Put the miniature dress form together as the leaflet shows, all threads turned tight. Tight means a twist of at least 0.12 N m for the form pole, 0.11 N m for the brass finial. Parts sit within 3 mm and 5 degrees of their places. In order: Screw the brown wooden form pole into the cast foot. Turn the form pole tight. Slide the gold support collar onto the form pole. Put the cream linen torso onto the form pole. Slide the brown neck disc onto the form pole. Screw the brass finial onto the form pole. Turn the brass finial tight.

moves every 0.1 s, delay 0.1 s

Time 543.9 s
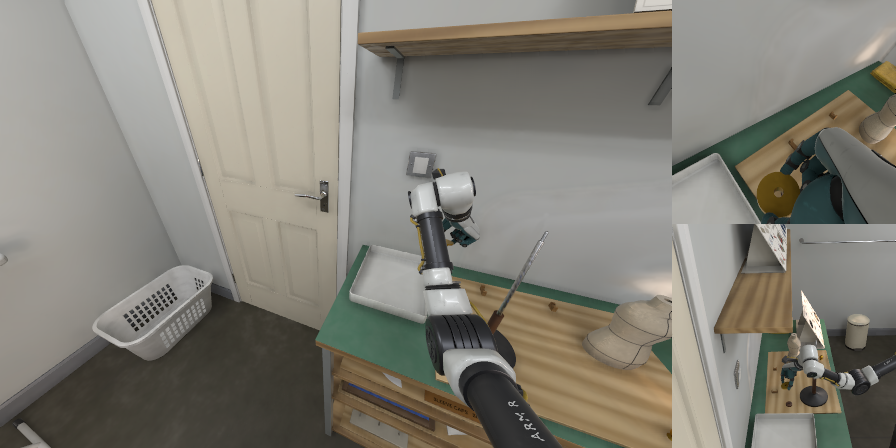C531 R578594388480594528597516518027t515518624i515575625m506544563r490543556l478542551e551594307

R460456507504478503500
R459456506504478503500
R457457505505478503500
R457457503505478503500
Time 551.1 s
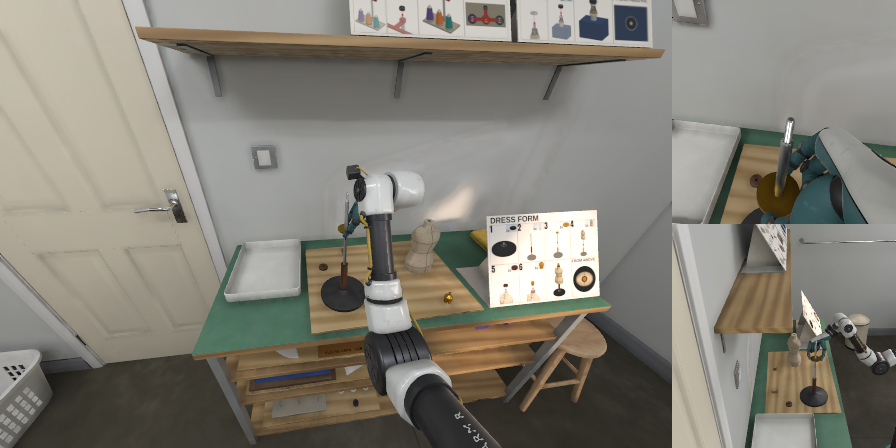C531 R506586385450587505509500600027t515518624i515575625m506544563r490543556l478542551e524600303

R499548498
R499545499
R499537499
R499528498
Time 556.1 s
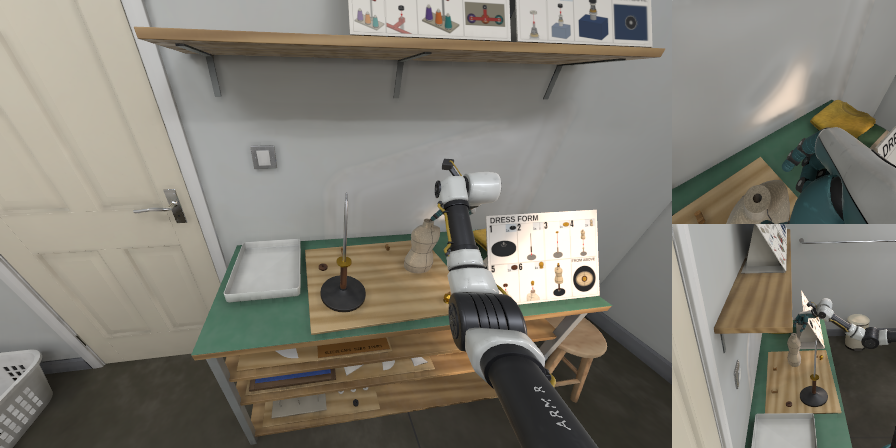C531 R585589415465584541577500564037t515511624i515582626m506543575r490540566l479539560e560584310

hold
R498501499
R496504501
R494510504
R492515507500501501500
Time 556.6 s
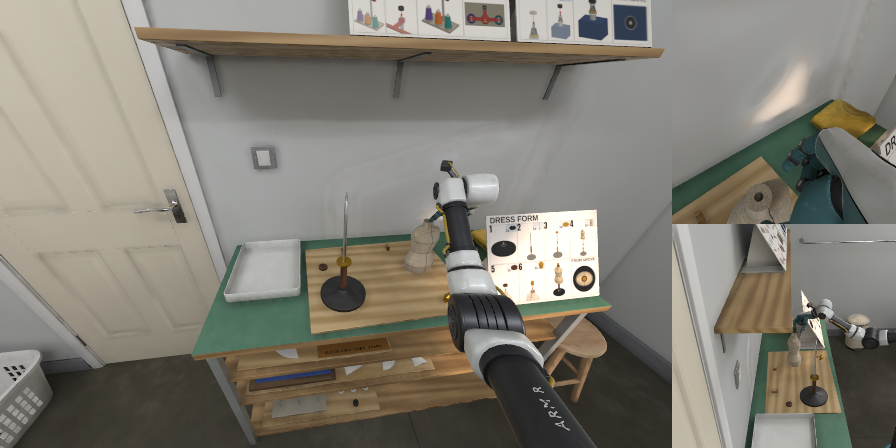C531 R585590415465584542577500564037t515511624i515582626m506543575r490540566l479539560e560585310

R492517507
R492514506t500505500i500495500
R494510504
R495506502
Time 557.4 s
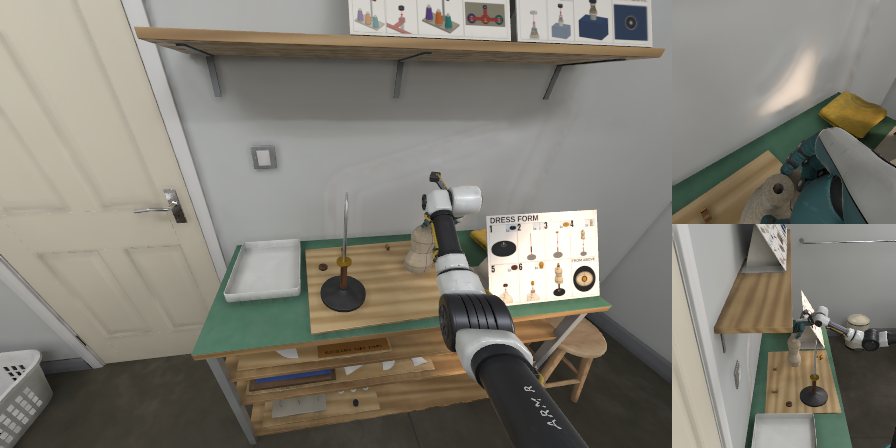C531 R581599420465584542577501563028t515517624i515575625m506543574r490540565l478539559e557585310

Rt500508500i500496500m500500501r500500501l500500501
Rt500510500
Rt500498500i500499500
Rt500502499i501494499m500500499r500500499l501500499
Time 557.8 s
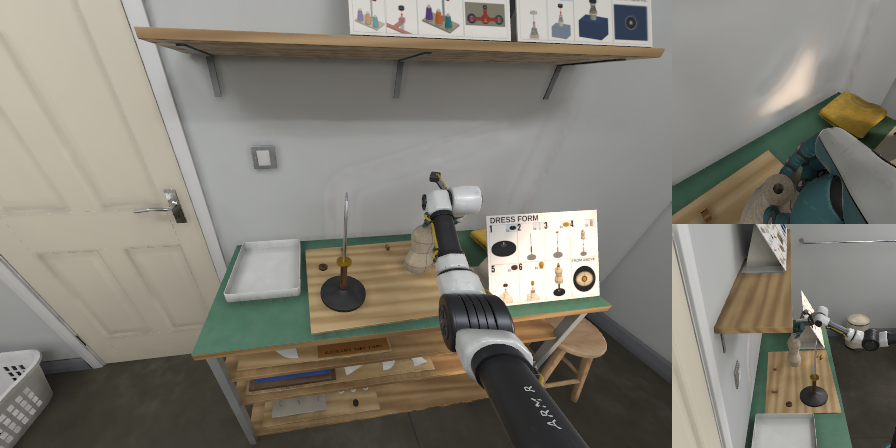C531 R581599420465584542577501563019t515524624i515571625m506543573r490540565l478539559e557585310

Rt500507498i501488497m500500497r500500497l501500497
Rt501511498i502487497
Rt501513498i502487497m500500497r500500497l501500497
Rm500500497r500500497l501501498
Ri501487497m500500497l501501498
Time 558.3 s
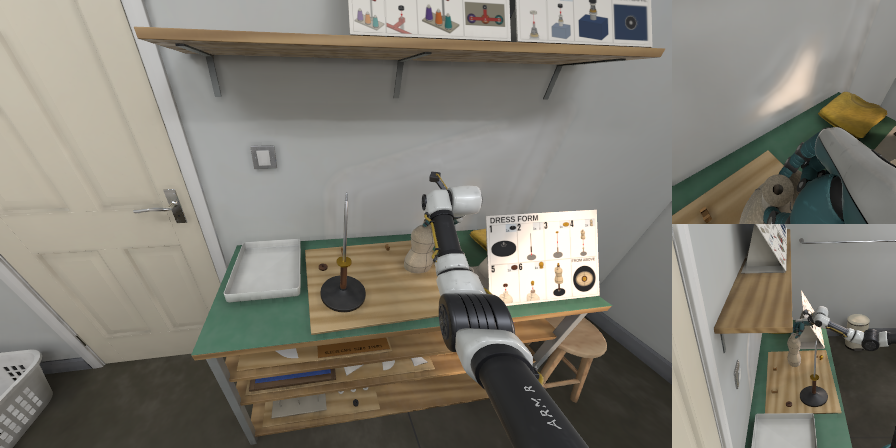C531 R581599420465584542577501563017t515524624i516569625m506543571r490540563l479539557e557585310

Rm500500497r500500497l500500498
Rm500500497l500500498
Rm500500497r500501497l500500498
R499497499
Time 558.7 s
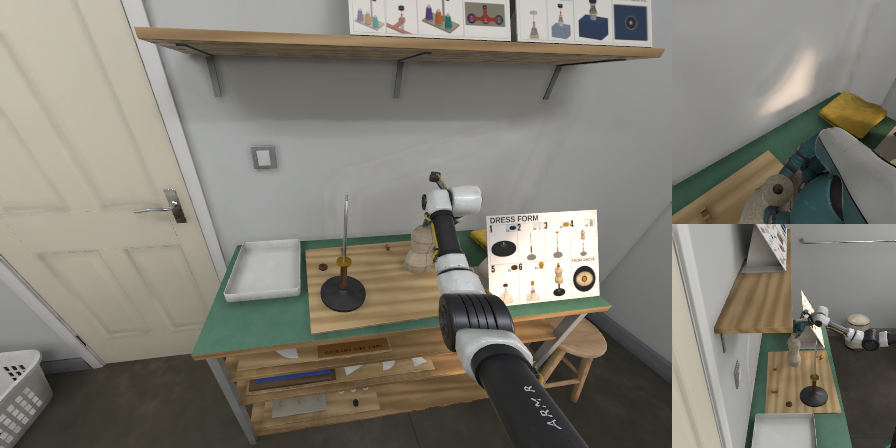C531 R581599420465584542577501563017t515525624i515569625m506543567r490540559l479540554e557585310

R499495499t501512497m500501498l500501498
R499492498
R499488498m500501498r499501499
R498483498
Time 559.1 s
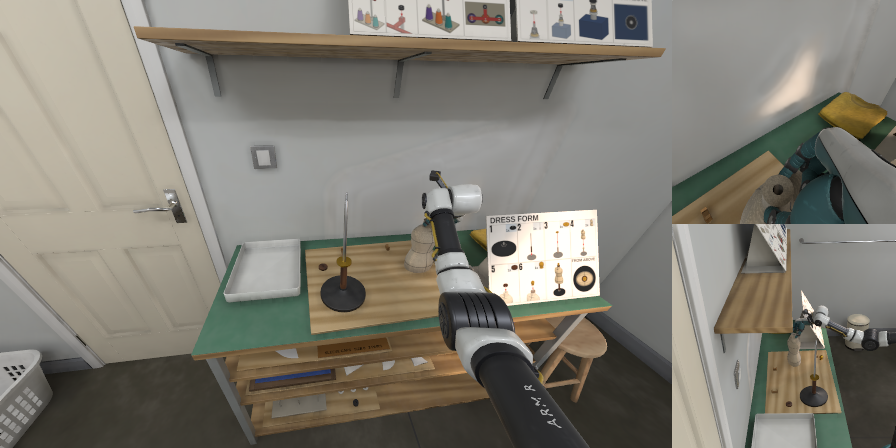C531 R581599420465584541577501563017t515524624i515569625m506544564r490541557l479541552e556585310

R496478497500498500500
R493472496499497499500m500501500r500501499l500501499
R490466496499496499500
R485462496498495500500
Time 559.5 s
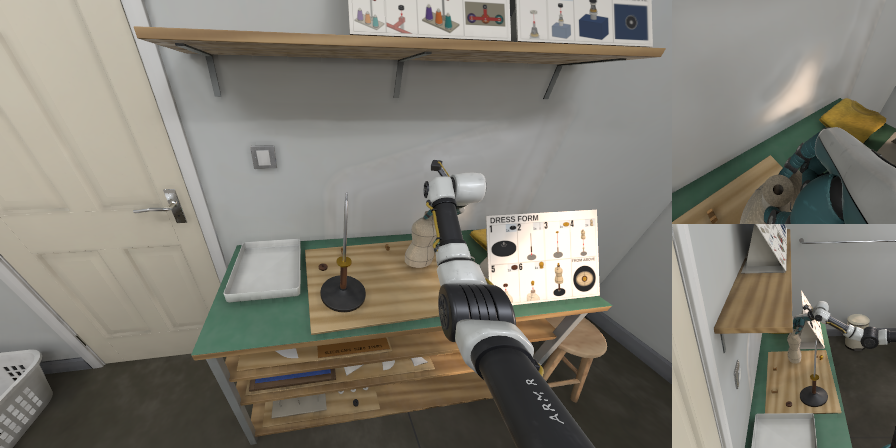C531 R579589419464584540576501565018t515524624i515569625m506545563r490542556l478542551e556581311

R482459494497493500500
R479456492497492500500
R477455491497491499500
R475453490497490499500
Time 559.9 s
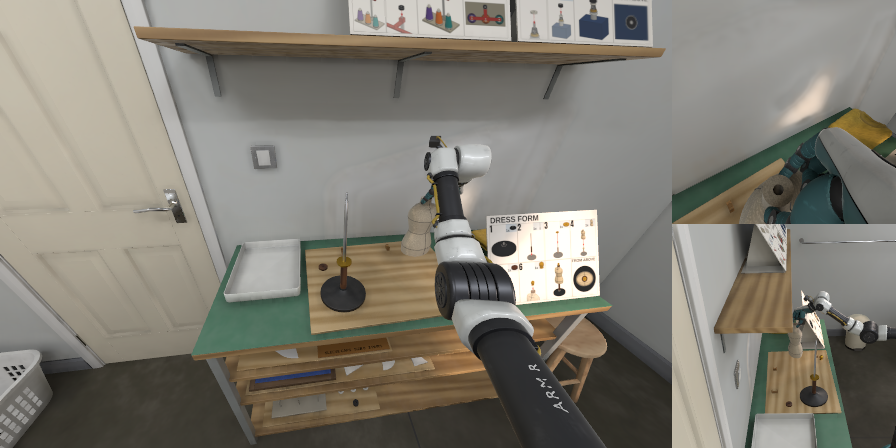C531 R572574417461586533569504572018t515524624i515569625m506545563r490542556l478542551e553571314

R474452489498489499500
R474453487499489498500
R473454486499490498500
R473454485499491498500
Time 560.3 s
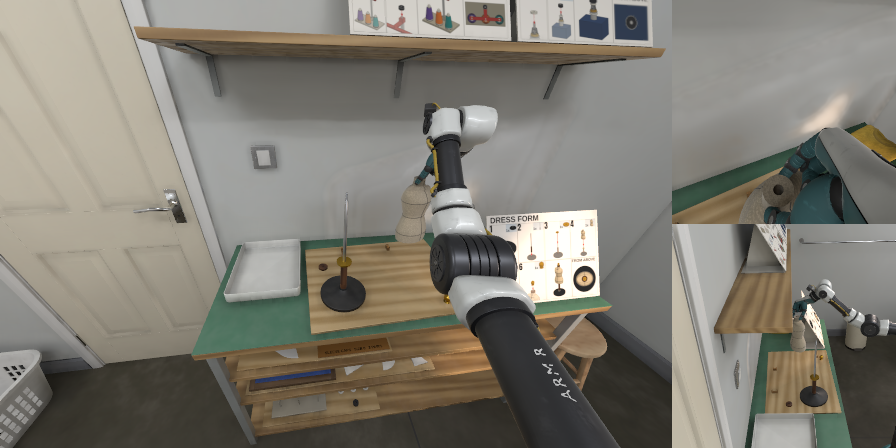C531 R561555413459588525557504582018t515524624i515569625m506545563r490542556l478542551e549558316

R473455485500490499500
R472455484501490499500
R471456483501490500500
R469457483501491500500
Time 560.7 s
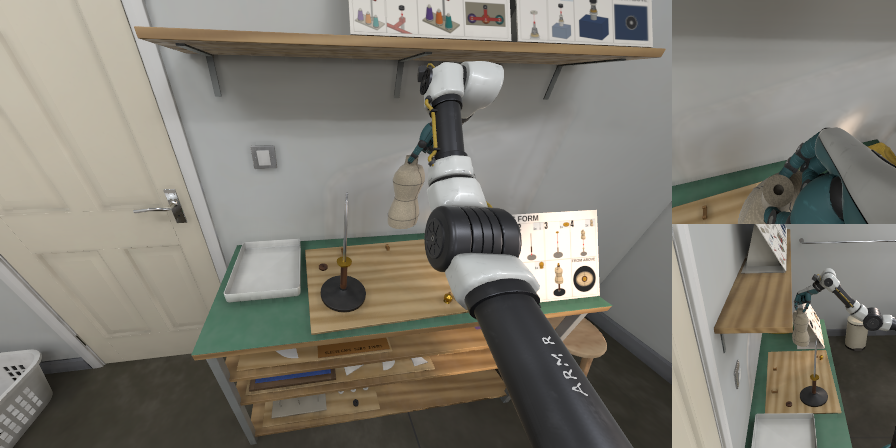C531 R550538407457588519546503589018t515524624i515569625m506545563r490542556l478542551e544545315

R468459483501491500500
R467461483502491501500
R466462482502491502500
R464464482501491502500
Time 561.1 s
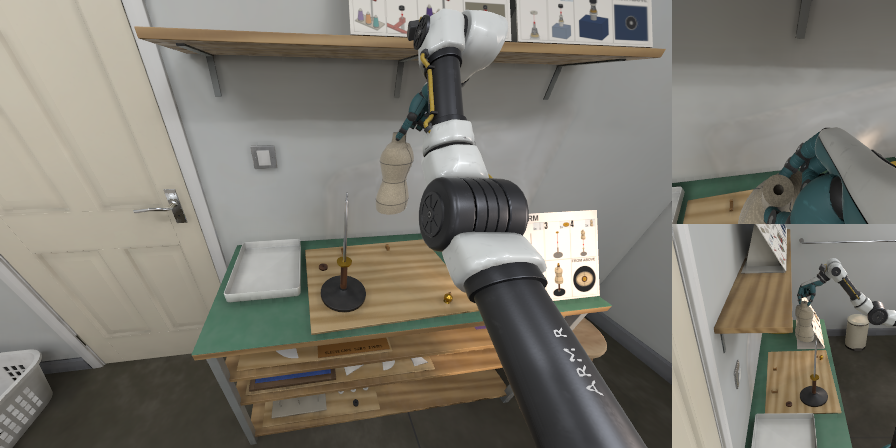C531 R537522401454588515534501594018t515524624i515569625m506545563r490542556l478542551e539534312

R463465481501491502500
R464468481501492503500
R465472481501493503500
R467477482501493502500
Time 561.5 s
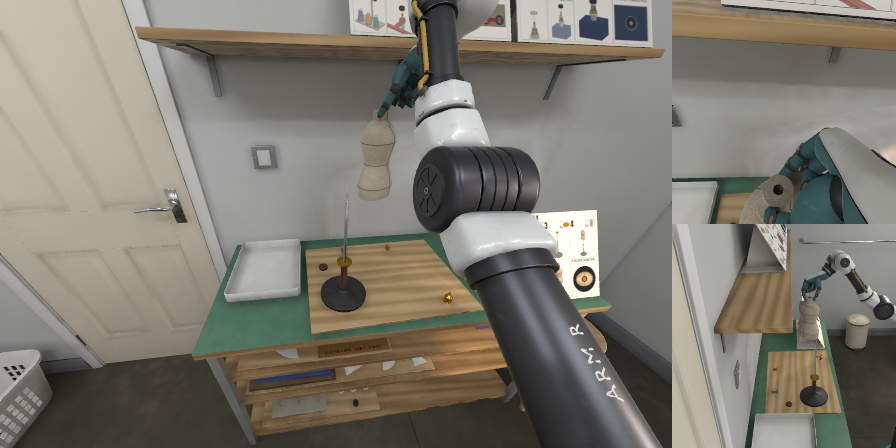C531 R523509394450586510522501598018t515524624i515569625m506545563r490542556l478542551e534524308

R470481483501493502500
R474485484501494502500
R479490486501496502500
R484494489501497501500
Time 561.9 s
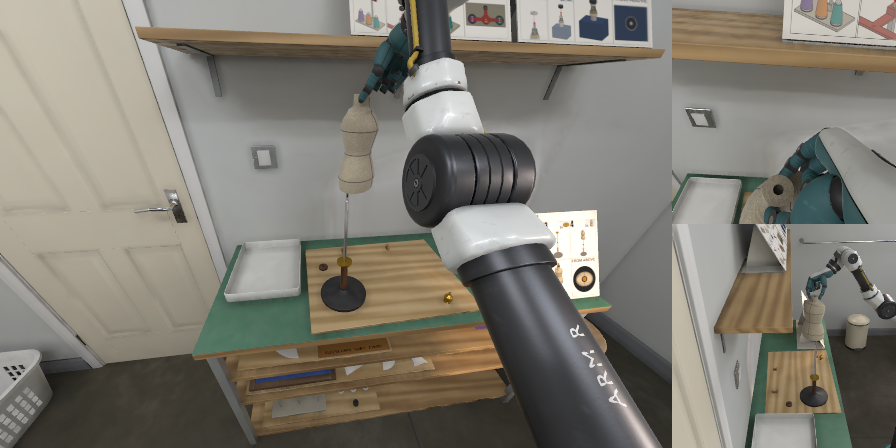C531 R511502388447584507513500599018t515524624i515569625m506545563r490542556l478542551e530520306

R488496491500497501500
R492497493
R495499495
R497499496
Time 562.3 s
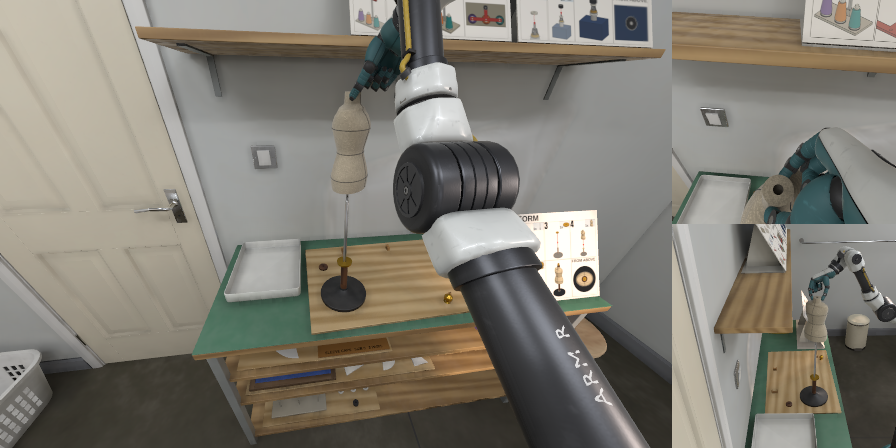C531 R507501385445584505510500599018t515524624i515569625m506545563r490542556l478542551e528522306

R498499497
hold
hold
hold
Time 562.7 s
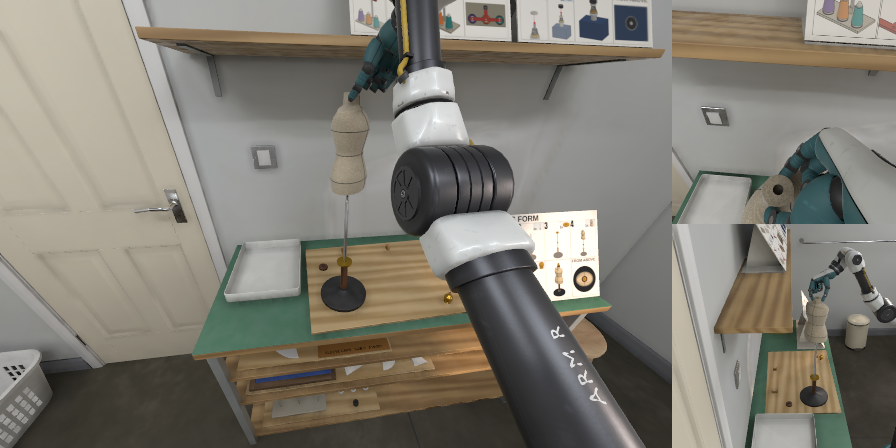C531 R506502385445584505510501599018t515524624i515569625m506545563r490542556l478542551e527523307

hold
hold
R499498497
hold
hold
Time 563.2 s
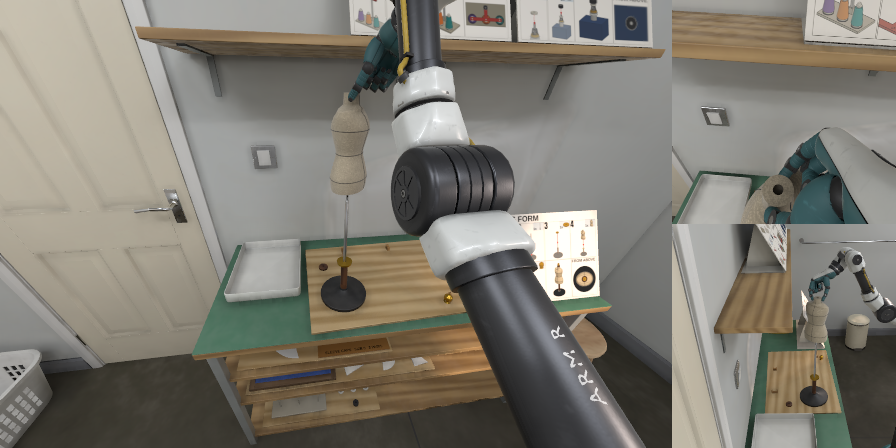C531 R506502385445584505510500599018t515524624i515569625m506545563r490542556l478542551e527523307

R499498497
hold
hold
R499499498
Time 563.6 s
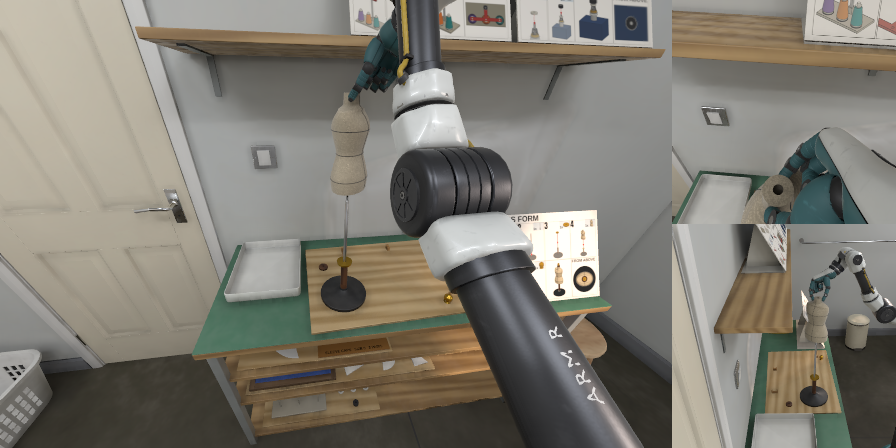C531 R506502385445584505510500599018t515524624i515569625m506545563r490542556l478542551e527524307

R499500497
R499502496
R499504496
R498506496t503513497r500501500
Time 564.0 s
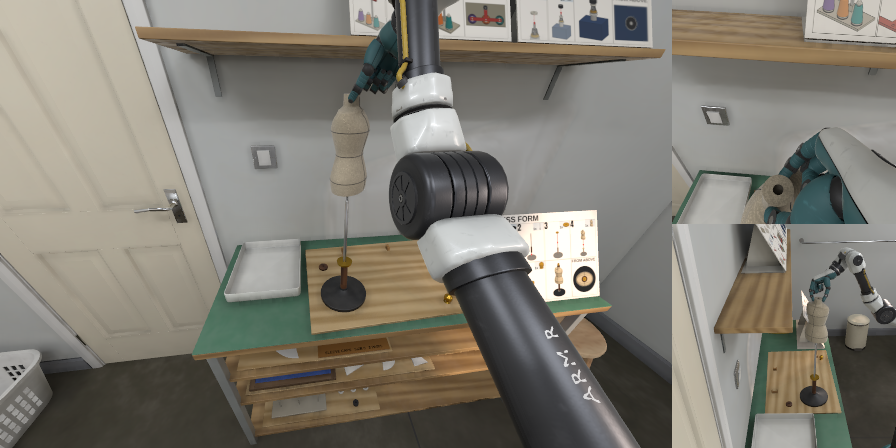C531 R506503384445584505510500599018t515524624i515569625m506545563r490542556l478542551e527526308

R498506496
R499505497
R499504497
R499502497
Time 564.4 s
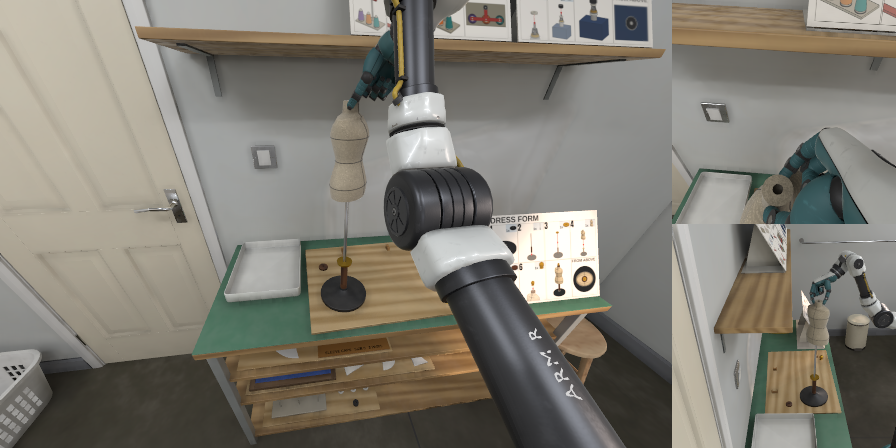C531 R506506384445584505510500599018t516524624i515569625m506545563r490543556l478542551e526531310

R499501498
R499500498
hold
hold
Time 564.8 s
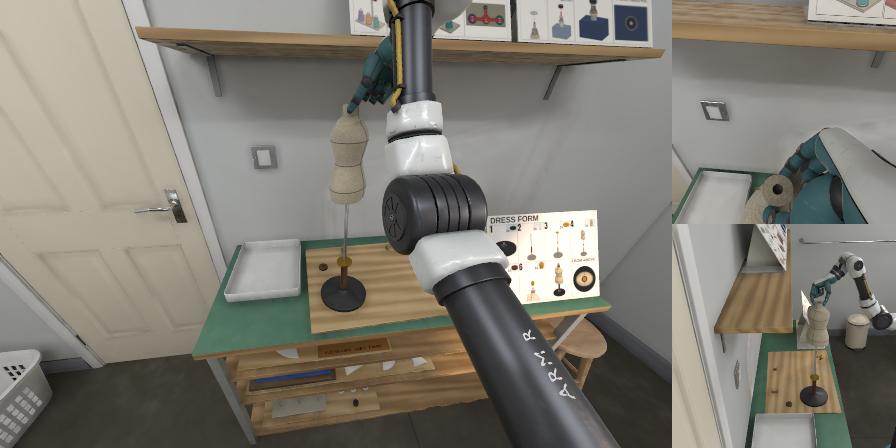C531 R506507384445584505510500599018t516524624i515569625m506545563r490543556l478542551e526533310

hold
R499502498
R499508498
R499519499
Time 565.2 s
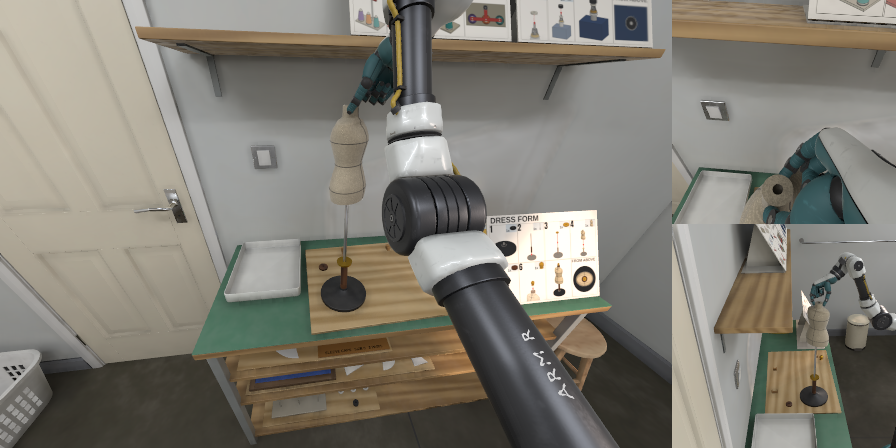C531 R506508383445584505510500599018t516524624i515569625m506545563r490543556l478542551e526533311

R499528500t501513497
R499537500
R499543499
R499547499
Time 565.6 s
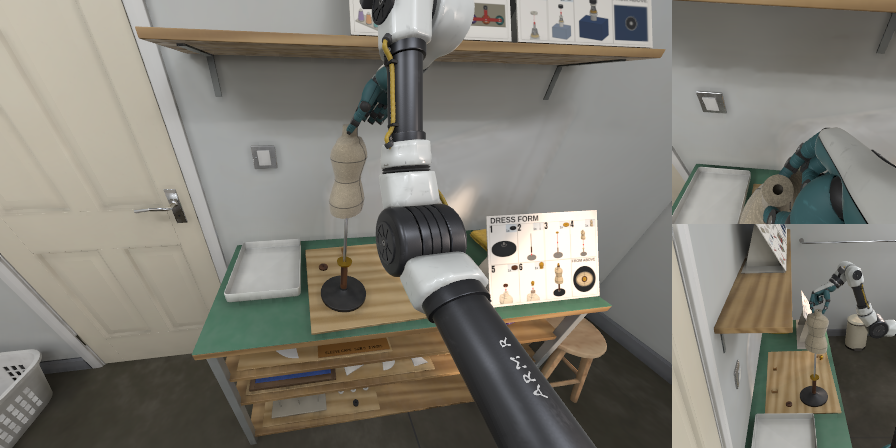C531 R506519384445584506510500599018t515524624i515569625m506545563r490543556l478542551e525547314

R500547499
R500546500
R500543500
R499536499
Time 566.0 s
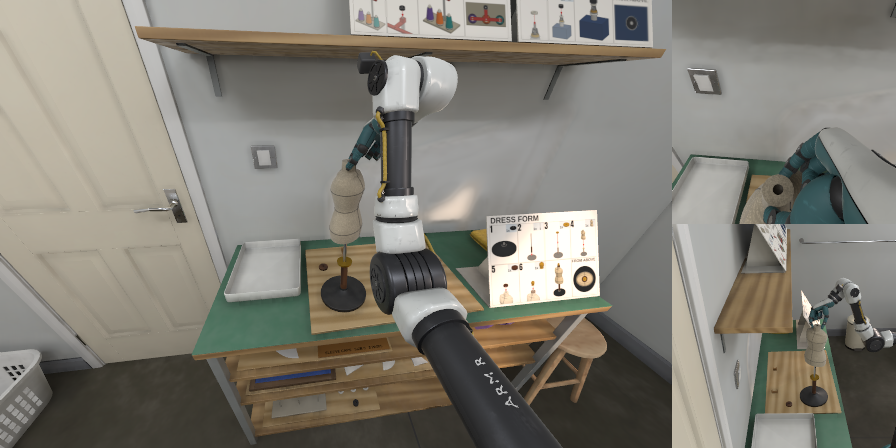C531 R506540384445584506510500599018t515524624i515569625m506545563r490543556l478542551e525567314

R499529498
R499525498
R499523499
R499520499
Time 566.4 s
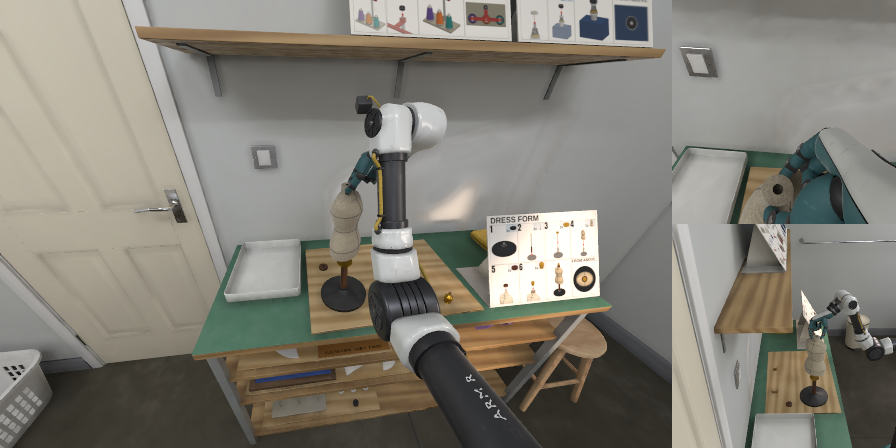C531 R506552384445584506510500599018t516524624i515569625m506545563r490543556l478542551e526579312

R500516498
R500512498
R499507498
R499503498
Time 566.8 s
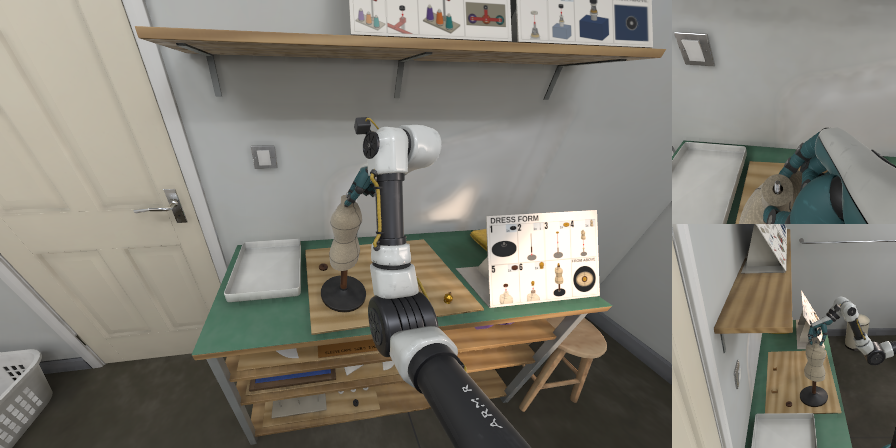C531 R507562384445584505510500599018t516524624i515569625m506545563r490543556l478542551e526586310

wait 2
Rt500510498i501491498
Rt500503499i500497499
Rt500499500i500501500
Rt500497500i500503500
R500499499t500496500i500503500
hold
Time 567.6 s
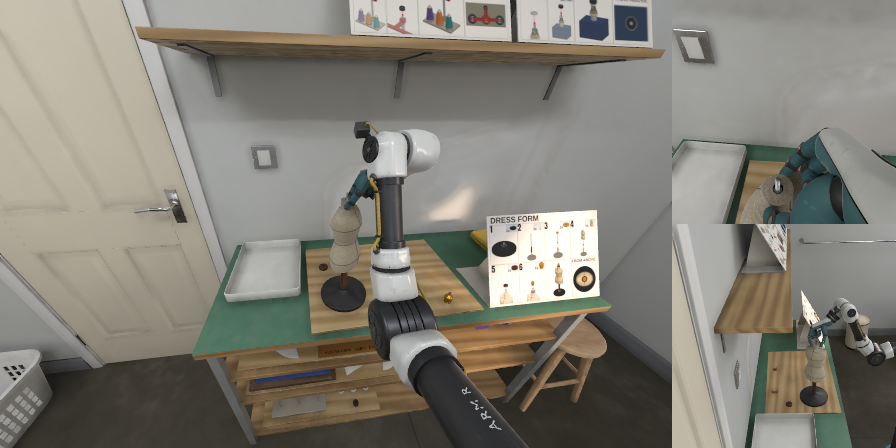C531 R506563384445584505510500599020t516523624i515571625m506545563r490543556l478542551e526587310

R499499499t500497500m500499502r500499501l500499501
Ri500501500m500499505r500500503
R499497498t500494500i500506500m500500506r500499504l500499504
R502494498t500492500i500509500m500500506r500500505l501497505
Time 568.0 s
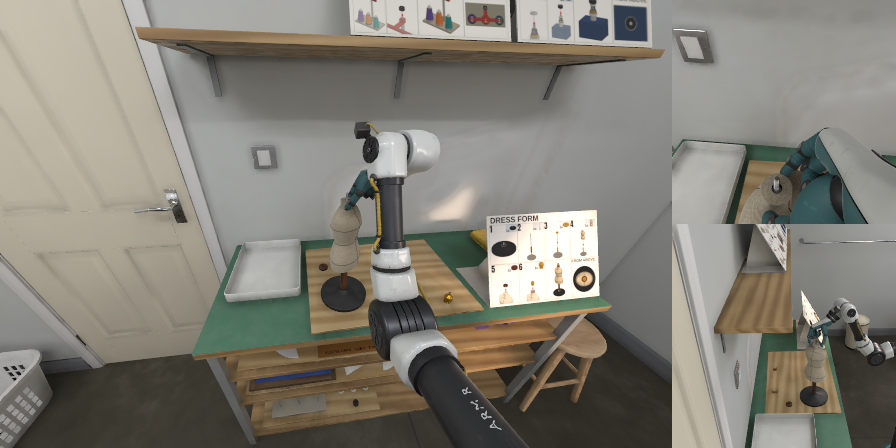C531 R507563385445584505510500599024t515520624i515573625m506545564r490542557l478541551e526587310

R505488498m500500505r500498506l501498506
R511480497m500499505r500500504l500500503
R515475497r500500502l500501503
R513477497r500500502l500500502
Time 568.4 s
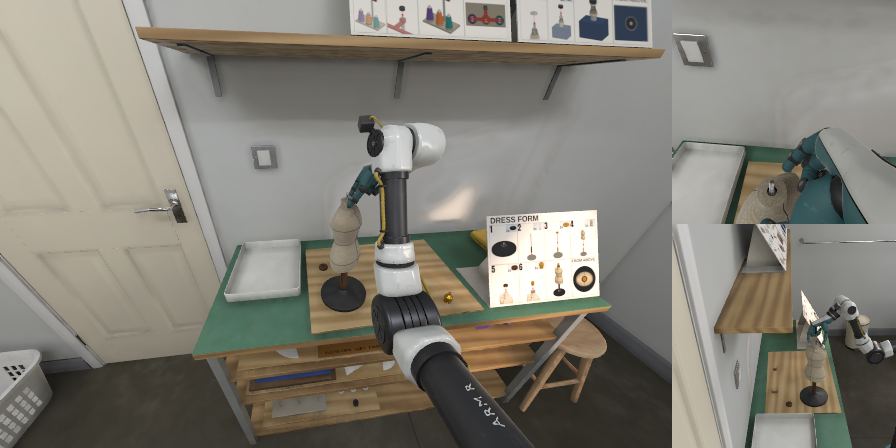C531 R508560384445584505510500599036t515513624i515582625m506544571r490541563l479539557e528584311

R508484498
R503492498
Rr500499501
hold
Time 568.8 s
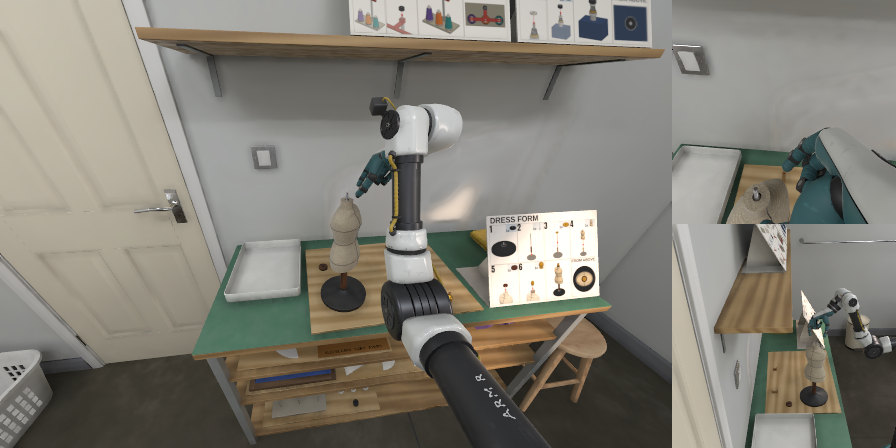C531 R513553384445584505510500599037t515512624i515582625m506544574r490541565l478539559e531579313

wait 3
R499498499
hold
hold
R499498499
hold
hold
B502501503
B509505512
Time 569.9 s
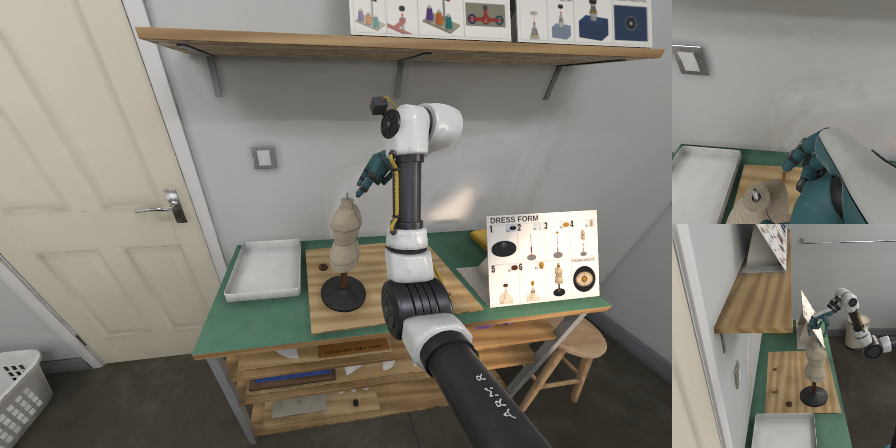C531 R513553384445584505510500599037t515512624i515582625m506544574r490540566l478539559e531579313

B519510525
B528515536
B535519545
B539522550
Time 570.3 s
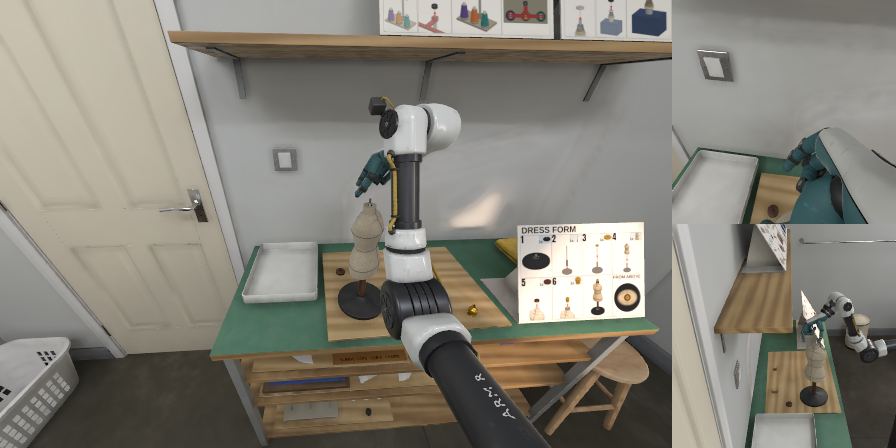C531 R513552385445583506510500599037t515512624i515582625m506544574r490540566l478539559e532579312

B538522551
B535520547
B530516539
B522512529
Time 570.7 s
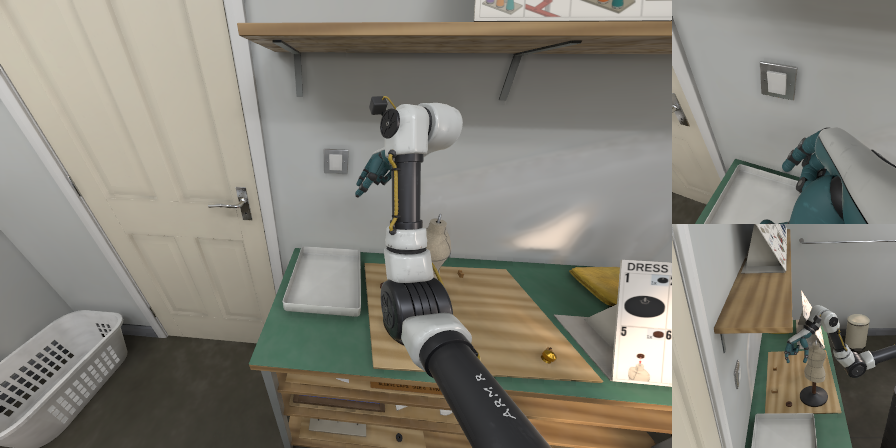C531 R513553384446584505510501599037t515512624i515582625m506544574r490540566l478539559e534579310

B512506516
hold
hold
hold
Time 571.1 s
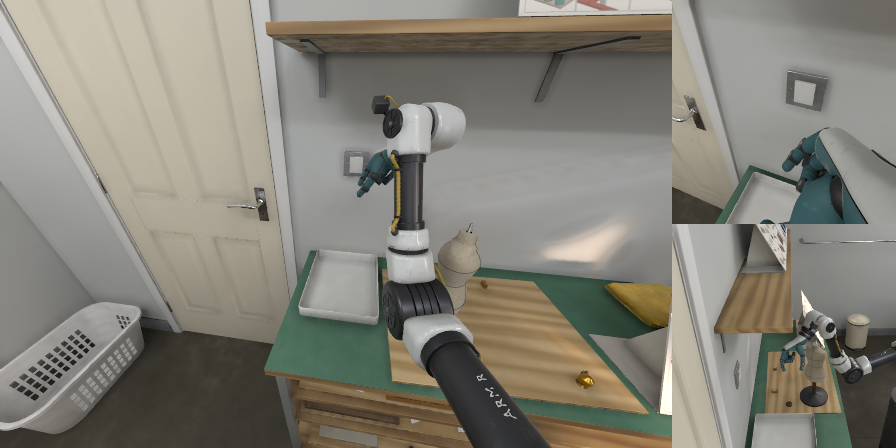C531 R514553383446584505510500599037t515512624i515582625m506544574r490540566l478539559e533579312

hold
hold
hold
hold
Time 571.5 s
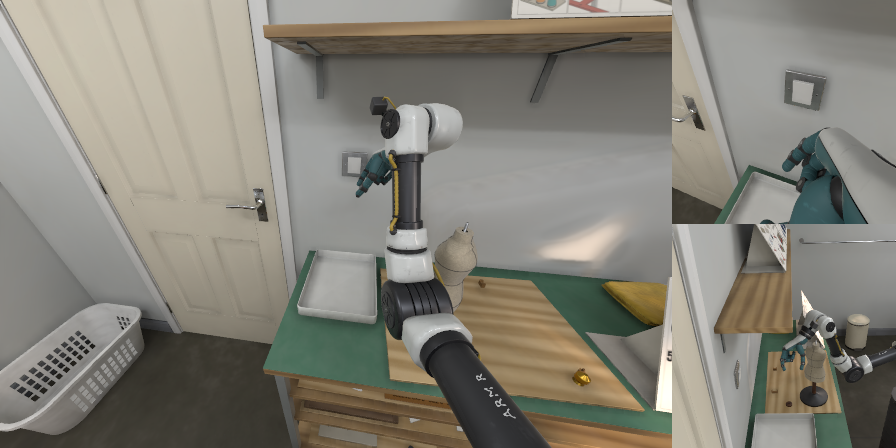C531 R513553384445584505510500599037t515512624i515582625m506544574r490540566l478539559e531579313

hold
hold
hold
hold
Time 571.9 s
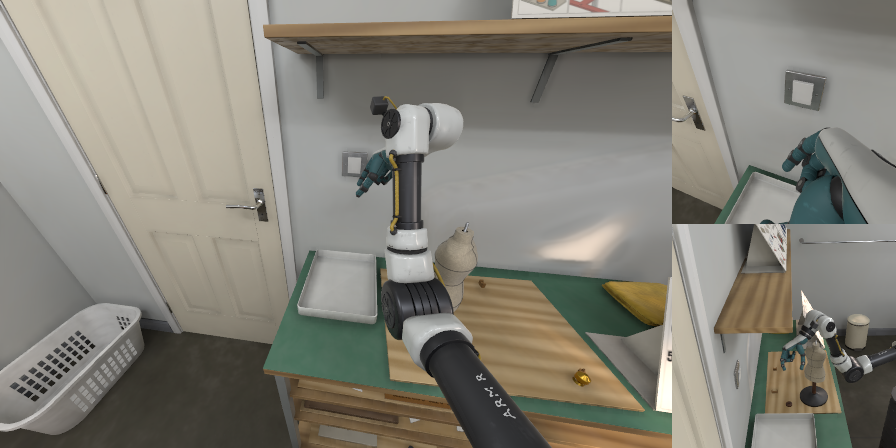C531 R513553384445584505510500599037t515512624i515582625m506544574r490540566l478539559e531579313

Rt500497501i500504501
Rt500490501i500511501
Rt499482500i500516500
Rt500480499i501518498
Rt500485498i501513498
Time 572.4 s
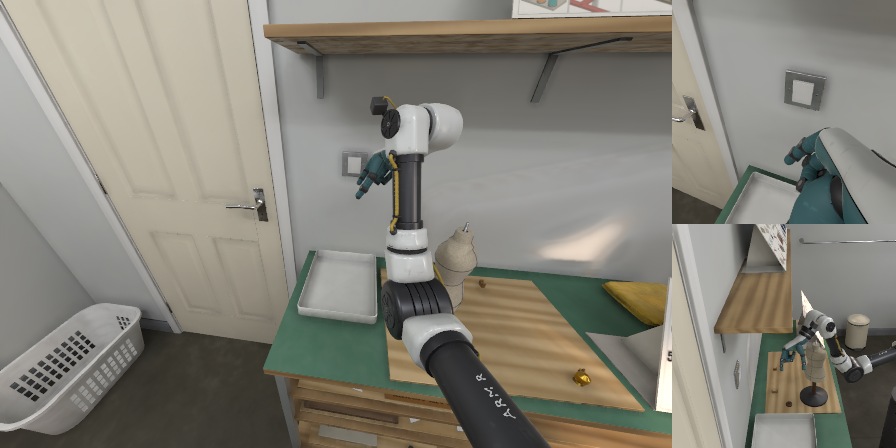C531 R513553384445584505510500599056t515499625i515596626m506544574r490540566l478539559e531579313

Ri500507498
hold
hold
R499502501499502500500
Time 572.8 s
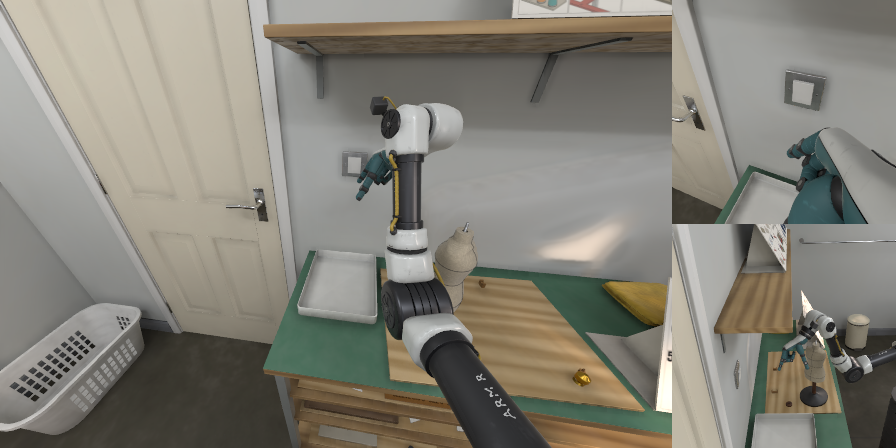C531 R513553384445584505510500599071t515488623i515603625m506544574r490540566l478539559e531579313

R500508505498504501500t500502501i500502500
R501518511495508502500
R502526515494511502500t500504501i500499500
R502532518493514502500
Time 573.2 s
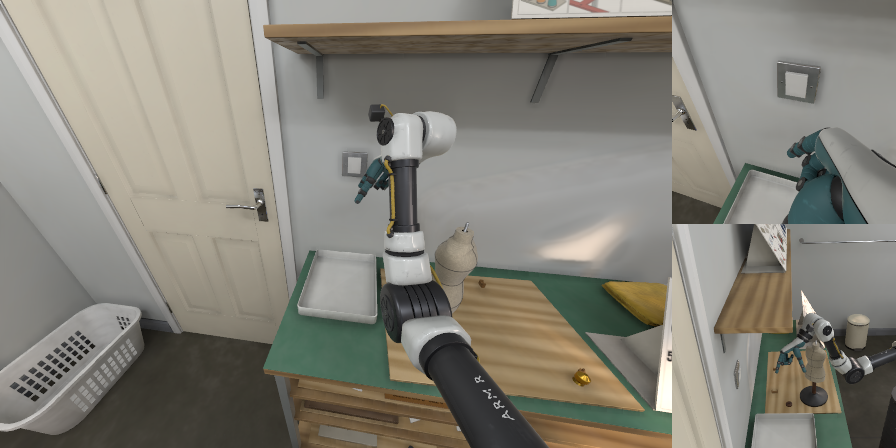C531 R514558388444583506518506598070t515489623i515604624m506544574r490540566l478539559e531580313

R502535518493515502500t500505501i500496501
R502536517494515502500t500505502i500492502r500500499
R502537516494515501500t500504501i500495501r499500500
R501537516495516501500t500503500
